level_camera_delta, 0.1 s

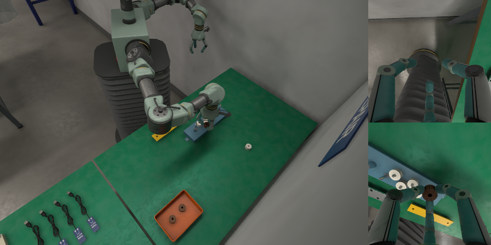R 161 872 623, 0 100 1, -71 1 -70, 27, tips 0 -21 146, 19 11 146, -19 11 145. L 125 837 1234, 0 100 0, 95 0 -31, 61, tips 0 38 146, 33 -19 146, -33 -19 147. Base. Camera 1787, 4 81 59, 100 -4 0

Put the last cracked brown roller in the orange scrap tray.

R471501426499533501485t500511495i485491493m515492493 L500500500500500500501t500501500i501500500m500499500 B500500500
